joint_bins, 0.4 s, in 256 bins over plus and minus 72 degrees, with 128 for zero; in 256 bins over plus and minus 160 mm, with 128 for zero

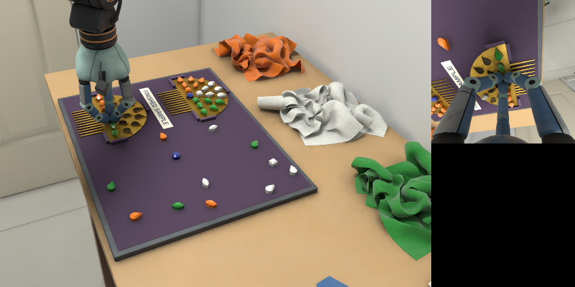R joints -35 38 95 -8 39 -95, 413 310 835, 0 0 -100, -72 70 0, 3, tips 0 -9 146, 8 5 146, -8 4 146. Torso joints 252. Base. Camera 278 -388 1335, 36 69 -63, 90 -43 3

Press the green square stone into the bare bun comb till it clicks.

128 130 127 128 127 128 9 128 128 129 128 128 128 127 129 129 128 128 128 128
